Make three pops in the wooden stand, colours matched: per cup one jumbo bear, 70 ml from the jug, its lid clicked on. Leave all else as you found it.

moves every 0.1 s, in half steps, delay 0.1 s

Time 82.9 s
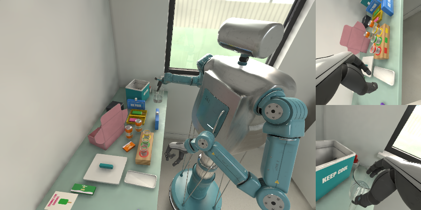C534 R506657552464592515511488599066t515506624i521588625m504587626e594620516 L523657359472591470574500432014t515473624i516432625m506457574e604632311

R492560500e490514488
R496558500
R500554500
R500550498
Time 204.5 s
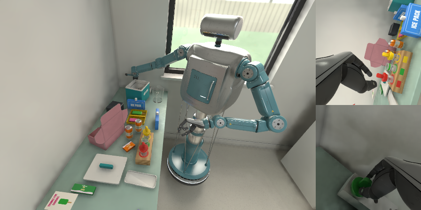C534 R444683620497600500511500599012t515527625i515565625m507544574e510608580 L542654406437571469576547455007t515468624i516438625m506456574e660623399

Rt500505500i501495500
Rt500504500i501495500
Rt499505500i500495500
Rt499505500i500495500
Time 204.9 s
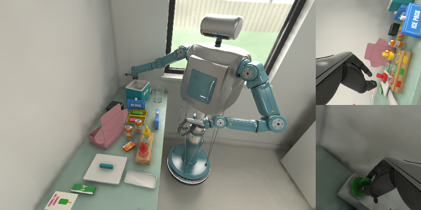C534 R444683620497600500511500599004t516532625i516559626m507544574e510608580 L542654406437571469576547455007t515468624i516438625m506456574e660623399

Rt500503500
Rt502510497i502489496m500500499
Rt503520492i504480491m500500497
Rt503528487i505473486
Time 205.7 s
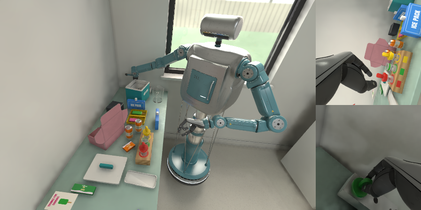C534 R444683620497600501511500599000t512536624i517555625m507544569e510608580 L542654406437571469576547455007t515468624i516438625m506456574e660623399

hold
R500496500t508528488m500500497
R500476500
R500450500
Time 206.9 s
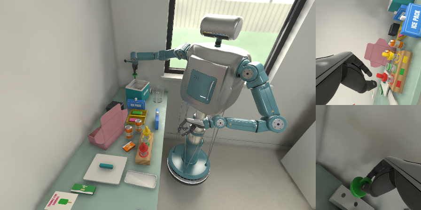C534 R444645619496600500510501600000t516535624i517555625m507545563e517595594 L542654406437571469576547455007t515468624i516438625m506456574e660623399

R519442426498476512500
R523470404496470514500
R525492394496468514500e546532505
R525500392496466516500e542526504
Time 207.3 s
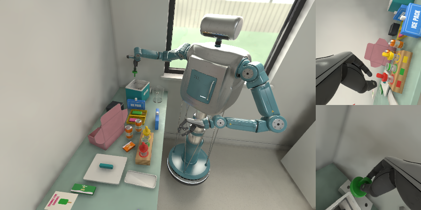C534 R448634599486599497488502599000t517535624i517555625m507545563e527599597 L542654406437571469576547455007t515468624i516438625m506456574e660623399

R525502390494464516500e538524502
R525502390494464516500e532522500
R525502390494466514500e524520498
R525504390494466514500e516516498
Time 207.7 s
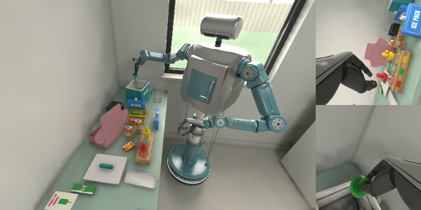C534 R452634580477597491467501594000t517535624i517555625m507545563e533602597 L542654406437571469576547455007t515468624i516438625m506456574e660623399

R523502390492464512500e508512496
R523502390492464510500e500508496
R523500390494466510500e488502494
R523502392496466508500e480500494
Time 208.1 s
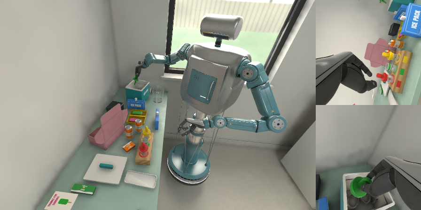C534 R457634556472594481444501583000t517535624i517555625m507545563e534604597 L542654406437571469576547455007t515468624i516438625m506456574e660623399

R523500392494464506500e470496490
R521500392494464504500e458492488
R521500392496464502500e446486483
R521500392498464500500e436482477
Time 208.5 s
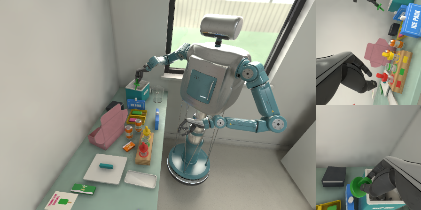C534 R462634534474592472425500567000t517535624i517555625m507545563e528603595 L542655406437571469576547455007t515468624i516438625m506456574e660623399

R521500392498464500500e428480469
R521500392498466500500e428488459
R519500392500466500500e435510445
R519500392502466498500
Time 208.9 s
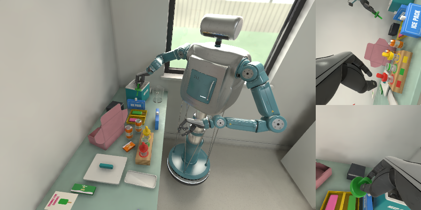C534 R466634511482592466411499546000t517535624i517555625m507545563e513600588 L542654406437571469576547455007t515468624i516438625m506456574e660623399

R519500390504464498500
R521500388504464498500
R521500388506464498500
R521500390506464500500
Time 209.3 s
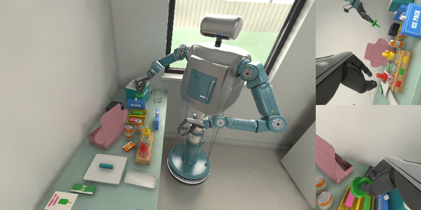C534 R471634488491594466403499523000t517535624i517555625m507545563e504610572 L542654406437571469576547455007t515468624i516438625m506456574e660623399

R521502390508464500500
R521504390510466500500
R521506388510466502500
R523506388512466504500e485502402
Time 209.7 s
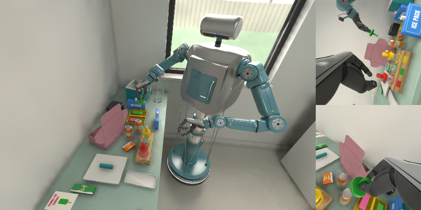C534 R475635465499596471400499497000t517535624i517555625m507545563e499617550 L542654406437571469576547455007t515468624i516438625m506456574e660623399

R523508390514466504500e487494402
R521508390514466504500
R523510390514466504500
R523510390514466504500
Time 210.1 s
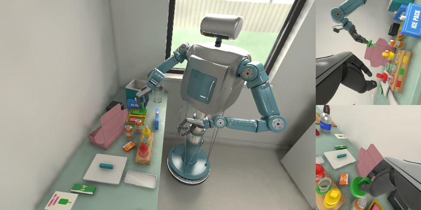C534 R480637442503598482404498473000t517535624i517555625m507545563e497617529 L542655406437571469576547455007t515468624i516438625m506456574e660623399

R523514390514466504500
R521522394514466504500
R519546412512472504500
R513570434508480502500
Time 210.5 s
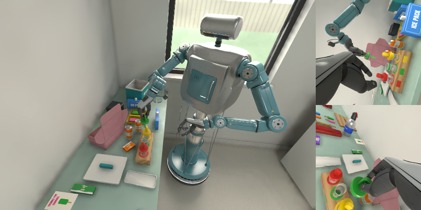C534 R485640420502600494413499450000t517535624i517555625m507545563e499613508 L542654406437571469576547455007t515468624i516438625m506456574e660623399

R508574464504490502500e520510480
R502562488500496500500e510512498
R500538500
Rt503529487i504474487
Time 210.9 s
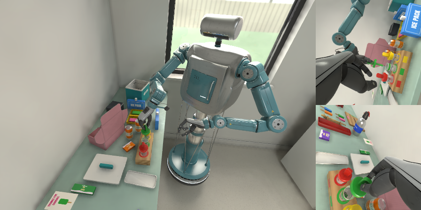C534 R486654413502600498417500444000t517535624i517555625m507545563e503614502 L542655406437571469576547455007t515468624i516438625m506456574e660623399

hold
hold
R498520502
R496542502
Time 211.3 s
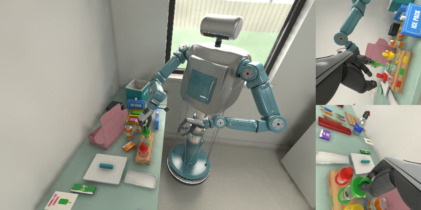C534 R486655413502600497417500444000t516535624i517556625m507545563e503614502 L542654406437571469576547455007t515468624i516438625m506456574e660623399

R498556502
R500556502
R500548500
R500540500
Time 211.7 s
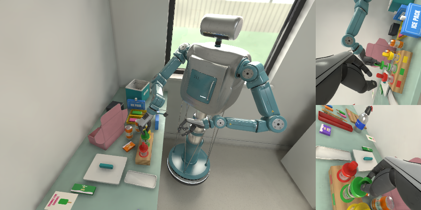C534 R486667414502600497417500444000t516535624i517556625m507545563e506618503 L542654406437571469576547455007t515468624i516438625m506456574e660623399

R500526500
R500518500
R500514500
R500516502
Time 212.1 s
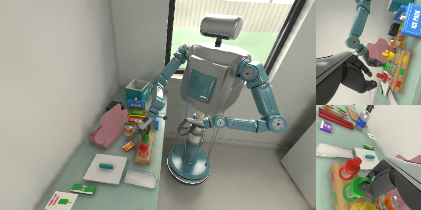C534 R486671414502600497417500444000t516535624i517556625m507545563e507619503 L542654406437571469576547455007t515468624i516438625m506456574e660623399

R502516500
R502516500
R502522502
R500526502
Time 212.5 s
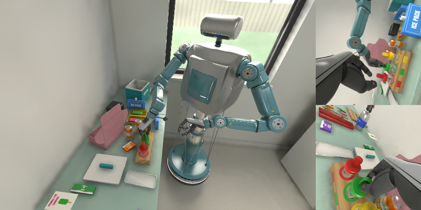C534 R486673413501600496417499444000t515536624i517556625m507545563e508619502 L542654406437571469576547455007t515468624i516438625m506456574e660623399

R502530502t505528488
R502534504t503528488i504473486
R502536504
hold
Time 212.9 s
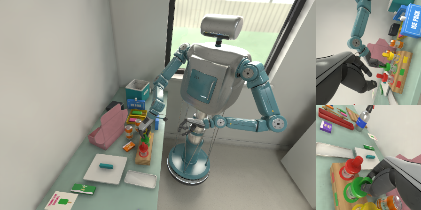C534 R485673413501600495417498444000t515536624i517555625m507545563e509619502 L542654407437571469576547455007t515468624i516438625m506456574e660623399

hold
hold
hold
hold
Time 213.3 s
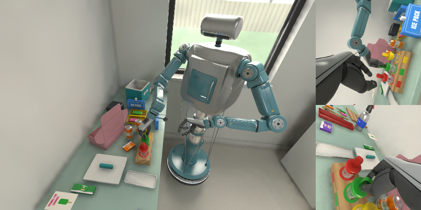C534 R485673413501600495417498444000t515535624i517555625m507545563e509620502 L542654407437571469576547455007t515468624i516438625m506456574e660623399

hold
hold
Rt503526489i504474487
R502528504t502513496i502487495
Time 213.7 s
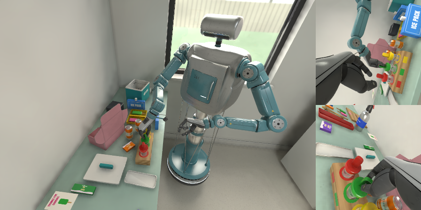C534 R485673413501600495417498444000t515535624i517555625m507545563e509620502 L542654407437571469576547455007t515468624i516438625m506456574e660623399

R502520506t501500500i500500501
R500512504t500499500i500501500
R500502502t500498500i500501500
R500486500t500498500i500501499
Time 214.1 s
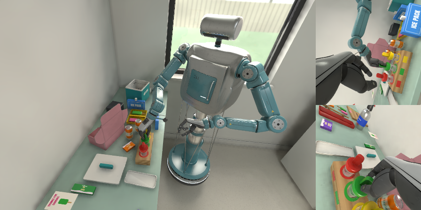C534 R486674413502600497417500444003t514534624i517558626m507545563e509620502 L542655406437571469576547455007t515468624i516438625m506456574e661623399

R500482502t500497500i500502499
R500486500t501492500i499510499m500500502e490490500
R500490500i499510500m500499507e492490498
R500484500i498508500m500500506e494492500
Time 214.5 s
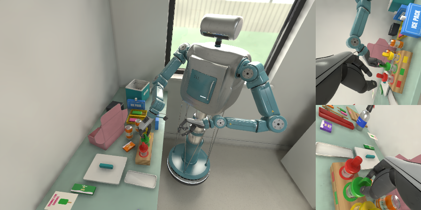C534 R486671414502600497417500444011t515528624i517563625m507545564e508619503 L542654406437571469576547455007t515468624i516438625m506456574e660623399

R500472502t500498500m500500506e492494500
R498446502m499500505
R500422502m499500502
R512408508496500496500m500500502
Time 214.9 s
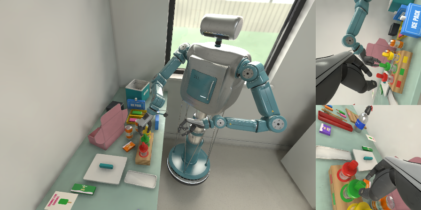C534 R485663414502600497417500444017t515525624i515569625m506544572e506617503 L542654406437571469576547455007t515468624i516438625m506456574e660623399

R528410518490500492500m500500502
R548426531480500486500
R564444539474500482500e493522558
R560462537478500482500m500500501
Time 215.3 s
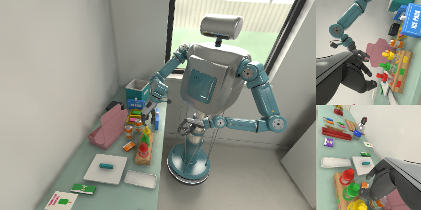C534 R495644419510598484417499444017t515525624i515569625m506544573e502618511 L542654406437571469576547455007t515468624i516438625m506456574e660623399

R544474527484500486500
R524488514492500492500
hold
hold
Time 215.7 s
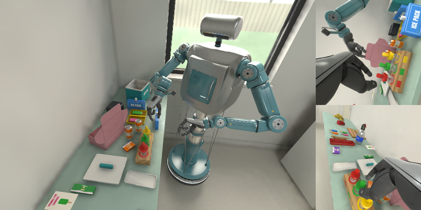C534 R501640423516596476417500444017t515525624i515569625m506544574e502620516 L542654406437571469576547455007t515468624i516438625m506456574e660623399

hold
hold
hold
hold
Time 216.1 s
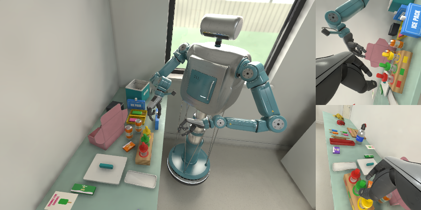C534 R501641422516596477417500444017t515525624i515569625m506544574e502620516 L542654406437571469576547455007t515468624i516438625m506456574e660623399

R500502498
hold
hold
hold
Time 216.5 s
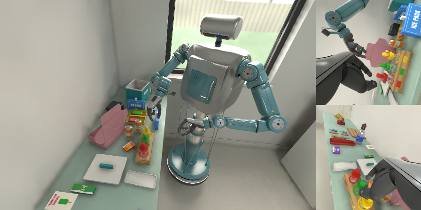C534 R501641422516596477417500444017t515525624i515569625m506544574e502620516 L542654406437571469576547455007t515468624i516438625m506456574e660623399

hold
hold
hold
hold
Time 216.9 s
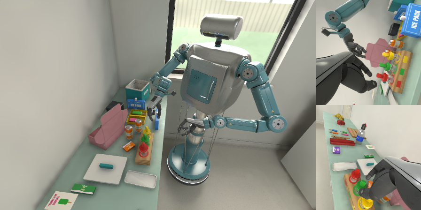C534 R501641422516596477417500444017t515525624i515569625m506544574e502620516 L542654406437571469576547455007t515468624i516438625m506456574e660623399

hold
hold
hold
hold
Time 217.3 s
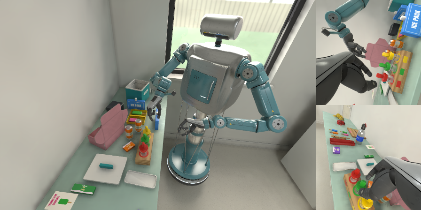C534 R501641422516596477417500444017t515525624i515569625m506544574e502620516 L542654406437571469576547455007t515468624i516438625m506456574e660623399

hold
hold
hold
hold
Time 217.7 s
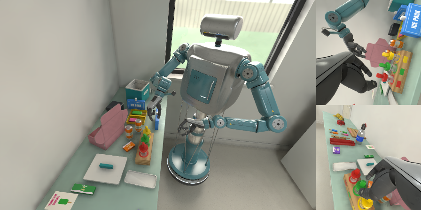C534 R501641422516596477417500444017t515525624i515569625m506544574e502620516 L542654406437571469576547455007t515468624i516438625m506456574e660623399

done
